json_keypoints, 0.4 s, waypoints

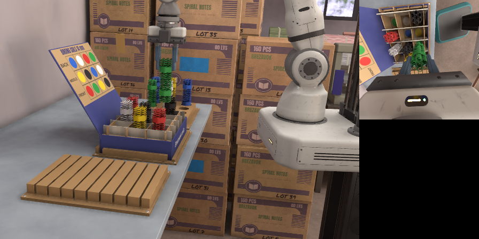R 482 -47 261, 0 0 -100, -98 18 0, 38. Base. Camera 458 1178 447, -2 -96 -28, -100 1 4
{"arm": {"points": [482.5, -46.5, 381.2, 510.9, -52.0, 261.2, 453.9, -41.7, 261.2]}, "base": [0.0, 0.0, 0.000]}

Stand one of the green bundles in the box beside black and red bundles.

{"arm": {"points": [485.9, -32.2, 349.7, 513.1, -36.7, 229.7, 459.0, -26.9, 229.7]}, "base": [-0.1, 0.0, 0.000]}
